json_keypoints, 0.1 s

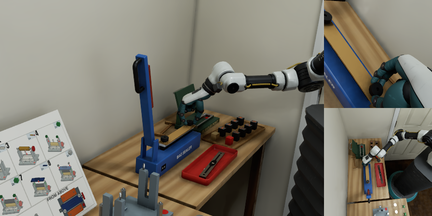R 420 -470 104, 0 1 -100, 98 -20 0, 17, tips 9 32 123, 25 63 124, 7 65 124, -10 41 60, -21 40 55. Base. Camera 716 1133 748, -11 -93 -34, -99 9 7
{"arm": {"points": [420.4, -470.3, 223.5, 402.1, -465.9, 103.6, 438.2, -473.3, 103.5], "thumb": [9.2, 32.0, 122.7], "index": [24.6, 63.0, 124.5], "middle": [7.0, 64.8, 124.4], "ring": [-9.7, 40.5, 60.3], "little": [-20.8, 39.8, 54.9]}, "base": [0.0, 0.0, 0.000]}

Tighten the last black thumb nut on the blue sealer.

{"arm": {"points": [421.6, -470.6, 224.0, 411.4, -465.2, 104.1, 429.1, -475.7, 103.9], "thumb": [20.1, 67.4, 105.1], "index": [20.6, 43.9, 116.7], "middle": [5.4, 45.1, 115.1], "ring": [-9.8, 40.6, 58.7], "little": [-20.9, 39.8, 54.2]}}
